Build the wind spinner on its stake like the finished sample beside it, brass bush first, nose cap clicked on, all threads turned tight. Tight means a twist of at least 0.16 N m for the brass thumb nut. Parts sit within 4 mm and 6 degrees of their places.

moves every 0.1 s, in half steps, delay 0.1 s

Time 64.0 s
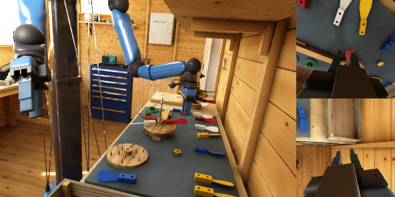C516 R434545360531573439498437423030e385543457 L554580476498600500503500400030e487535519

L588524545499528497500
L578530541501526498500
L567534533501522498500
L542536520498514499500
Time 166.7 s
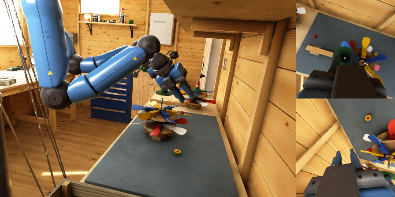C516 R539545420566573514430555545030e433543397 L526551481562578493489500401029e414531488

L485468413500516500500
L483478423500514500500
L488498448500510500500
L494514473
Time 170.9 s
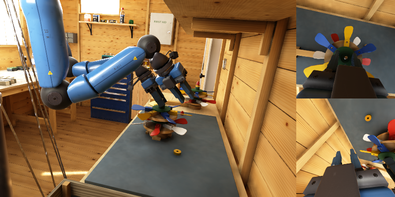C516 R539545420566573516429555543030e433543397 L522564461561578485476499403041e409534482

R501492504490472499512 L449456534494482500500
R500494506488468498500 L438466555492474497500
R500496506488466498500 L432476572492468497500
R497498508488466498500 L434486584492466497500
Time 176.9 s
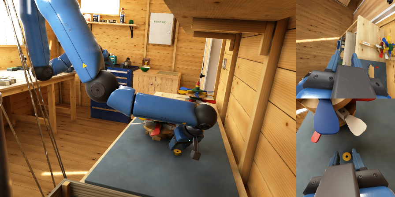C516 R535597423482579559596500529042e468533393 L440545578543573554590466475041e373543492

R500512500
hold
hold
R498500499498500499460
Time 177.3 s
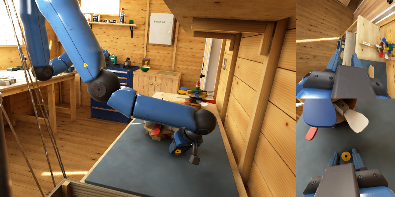C516 R535600423483579559596500529041e469533393 L440545578543573554590466475041e373543492

hold
hold
hold
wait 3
R500482500
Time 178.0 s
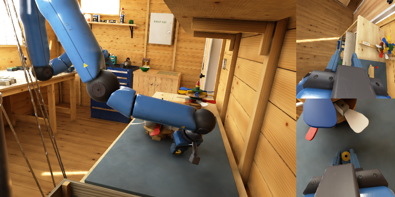C516 R535600423483579559596499529028e468533393 L440545578543573554590466475041e373543492

R502460501
R514438502500506500500
R525426506501514498500
R536420518499524497500
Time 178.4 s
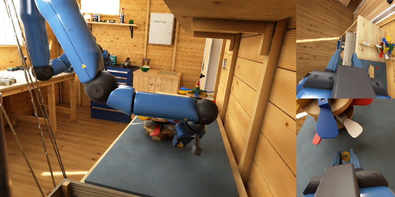C516 R537590423485579559597499525028e467534394 L440545578543573554590466475041e373543492

R540420532499532497500
R529422547499536497500
R510426560501538498500
R489432564502538501500
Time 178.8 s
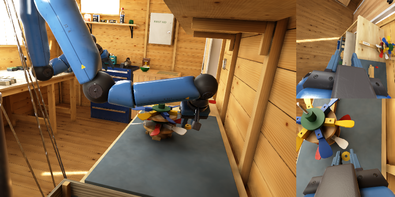C516 R544573432501581559600498501028e465535396 L440545578543573554590466475041e373543492

R477438564504536501500
R467444561504536501500
R460450558504536501500
R457454555504536501500
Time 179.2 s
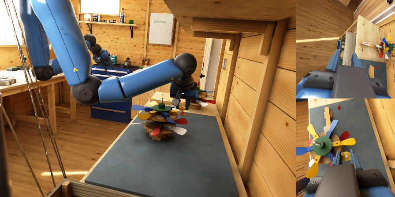C516 R539560445518580558596498472028e455538400 L440545578543573554590466475041e373543492

R456458551502536501500
R455462548501536503500
R455466546502536501500
R457474541500534500500
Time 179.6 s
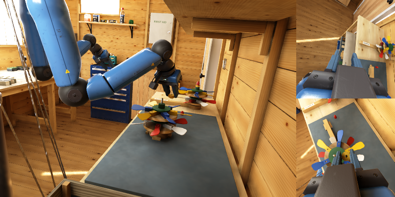C516 R529551457533579551585499447028e444541402 L440545578543573554590466475041e373543492

R462484534500528500500
R476500522502518501500
R488516511502510501500
R497514503
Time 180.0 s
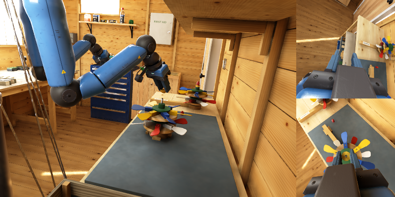C516 R522549463542579545574499432028e438542402 L440545578543573554590465475041e373543492

hold
hold
hold
R498512499
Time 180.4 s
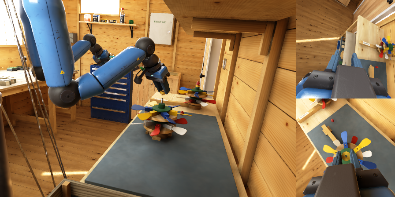C516 R522550463542579544573499432028e436542402 L440545578543573554590466475041e373543492

R496524501
R497524501
R498520499
R499518497
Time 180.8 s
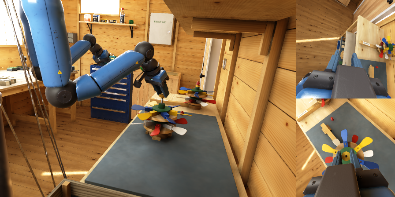C516 R521555463542579544573499432028e435543401 L440545578543573554590466475041e373543492

R501520498
R500520500
R500516500500500500513
R500508500
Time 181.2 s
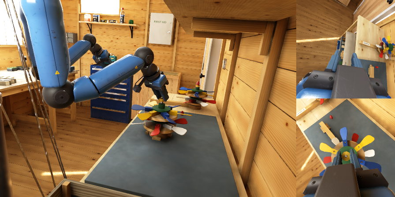C516 R521559463542579544573499432028e433543400 L440545578543573554590466475041e373543492

hold
hold
hold
hold
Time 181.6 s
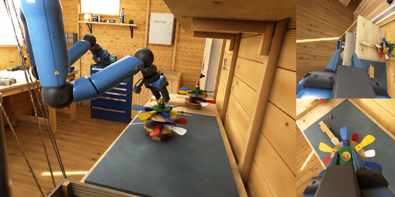C516 R521560463542579544573499432041e432543400 L440545578543573554590466475041e373543492

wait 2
R497484497
R493468496
R491454503497498501500
R488448517495494503500
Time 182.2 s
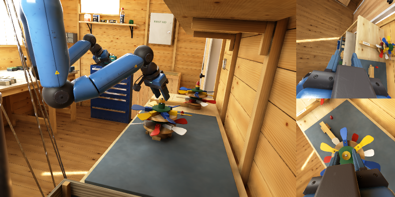C516 R521556463542579544573499432041e433543400 L440545578543573554590466475041e373543492

R489460547489486507500
R490480575486480510500
R493496584484480510500
R495504580484480510500
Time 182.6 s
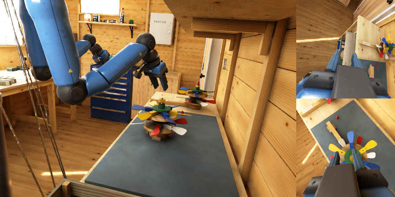C516 R518548472534584542579498439041e443541408 L440545578543573554590466475041e373543492

R495504566489484509500 L500500500
R496502545494488506500
R497500522
R498498506500498500500
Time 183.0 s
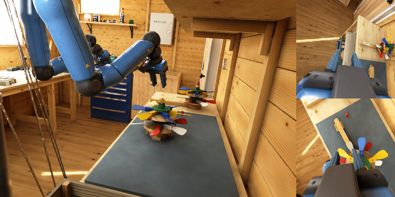C516 R517549487524589538586498449041e452537418 L440546579543573554590466475041e373543492

hold
hold
hold
B500502494
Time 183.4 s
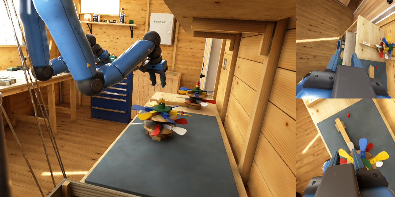C516 R517549487524590538587498450041e452536419 L440545578543573554590466475041e373543492

B500504484
B501507472
B501509462
B501511452
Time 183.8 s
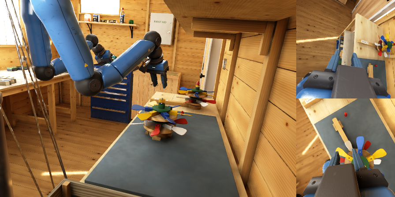C516 R519549483525589537584498446041e450536417 L446545577545573552589465471041e375543494

B501513444
B501515437
B502517431
B502517426
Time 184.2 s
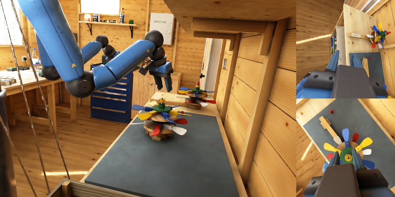C516 R523549464531590532574498433041e445536411 L467545569553573543583466456041e383543499

B502518424
B502518424
B502518424
B502517426
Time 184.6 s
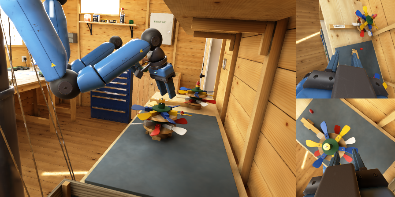C516 R524549438538589524557498418041e435536404 L493545553562573530571466438041e395543504

B502516432
B502514438
B501513445
B501511453
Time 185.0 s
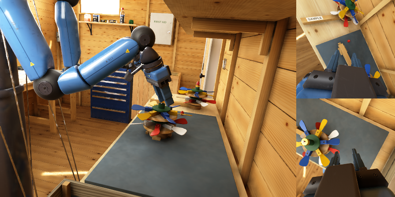C516 R519549414542589515538498407041e425536400 L514545533567573516556466425041e408543506

B501509463
B500506474
B500503485
hold
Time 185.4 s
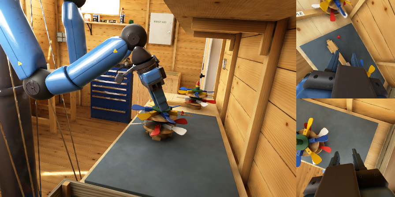C516 R514549401543589510526498404041e420536398 L523545520568573508547466419041e415543506

hold
hold
hold
hold
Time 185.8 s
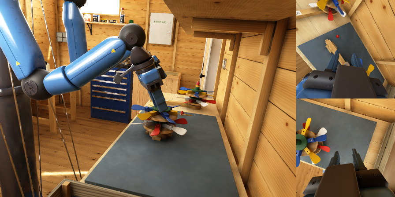C516 R514549400544589510526498403041e419536398 L524545519568573508546466418041e415543506

R502500517499496503500
R503500537496492506500
R506500555494486510500
R507500571491482513500
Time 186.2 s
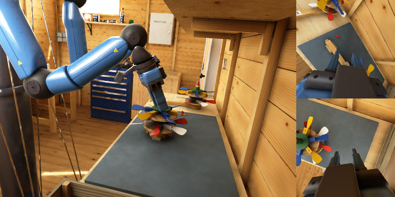C516 R514549404541591510529498404041e421536399 L524545519568573508546466418041e415543506

R508500586490480516500
R510498594491478518500
R510498596491476518500
R510498594491476518500
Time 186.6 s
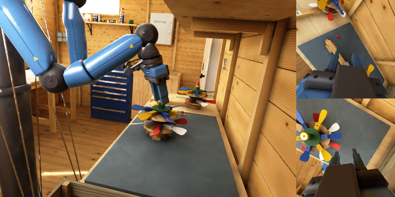C516 R516549422529595509543495410041e430531406 L524545519568573508546466418041e415543506

R508500595491476518500
R507500593491476518500
R509502592491476518500
R510504591491478518500
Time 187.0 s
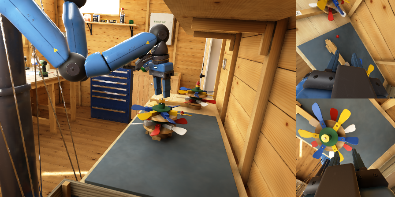C516 R518550443514599506560496420041e440522417 L524545519568573508546466418041e415543506

R507512580492480515500
R506520564495482512500
R503528537496490506500
R501528511
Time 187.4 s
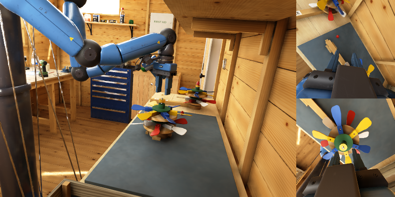C516 R520552460501600500572500430041e448511428 L524545519568573508546466418041e415543506

R500518500
R499506498502500499500
hold
hold
